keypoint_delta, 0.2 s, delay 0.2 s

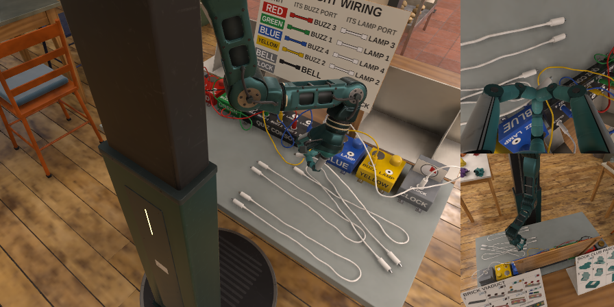R 231 711 707, -27 91 33, 0 -34 94, 1, tips 0 -10 137, 5 3 135, -9 5 137. Base. Camera 781, 0 70 71, 100 -1 0

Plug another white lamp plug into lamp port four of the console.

R502462538533510490519507497t500516488i484491485m519489482 B500500500
